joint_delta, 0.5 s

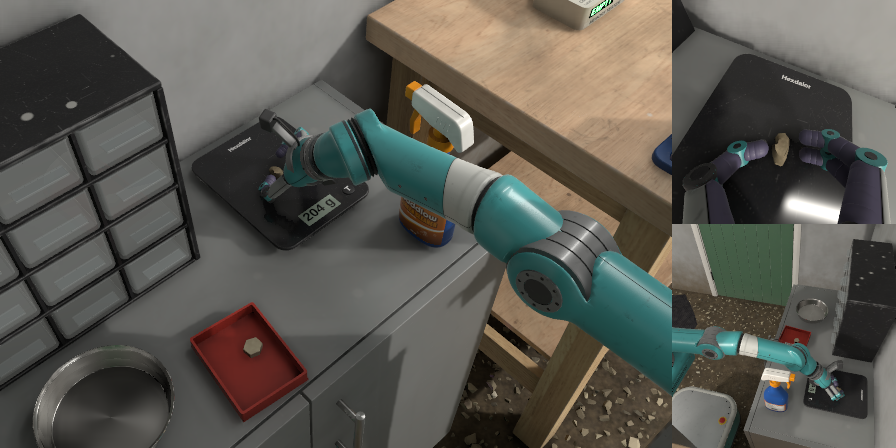R joints 86 76 25 -13 39 63, 106 -719 26, 3 -72 -70, -92 -28 26, 27, tips 0 -21 108, 10 20 109, -10 20 109. Torso joints 452. Camera 533 -153 764, -44 -45 -77, -73 68 2

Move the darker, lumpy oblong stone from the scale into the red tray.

R499507493493499504487t500507500i500494500m500493500
